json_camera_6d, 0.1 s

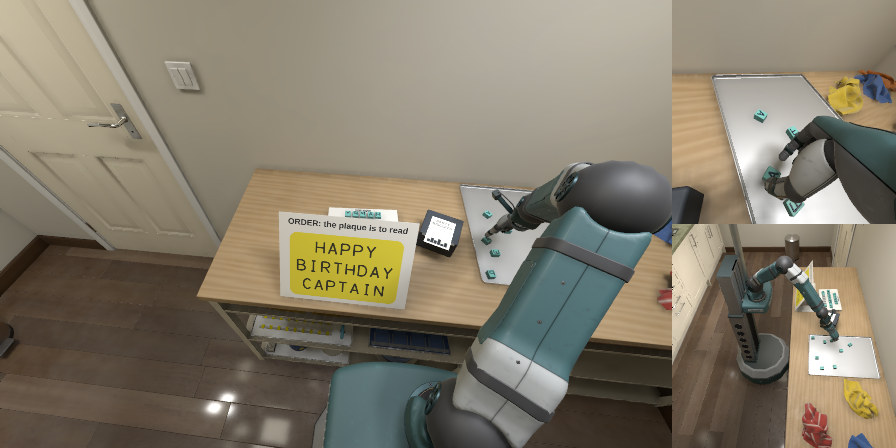R 512 26 872, -31 49 82, 86 -22 45, 17, tips 15 24 124, 15 70 126, 6 43 74. Base. Camera 747, 0 -64 -77
{"arm": {"position": [0.512, 0.026, 0.872], "rotation": [-0.400, -0.844, 0.357, 0.864, -0.217, 0.454], "gripper": 0.017, "thumb": [0.015, 0.024, 0.124], "index": [0.015, 0.070, 0.126], "middle": [0.006, 0.043, 0.074]}, "base": [0.000, 0.000, 0.000]}

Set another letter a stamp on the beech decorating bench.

{"arm": {"position": [0.513, 0.035, 0.882], "rotation": [-0.401, -0.845, 0.355, 0.865, -0.220, 0.452], "gripper": 0.017, "thumb": [0.015, 0.025, 0.124], "index": [0.015, 0.070, 0.126], "middle": [0.006, 0.043, 0.074]}, "base": [0.000, 0.000, 0.000]}
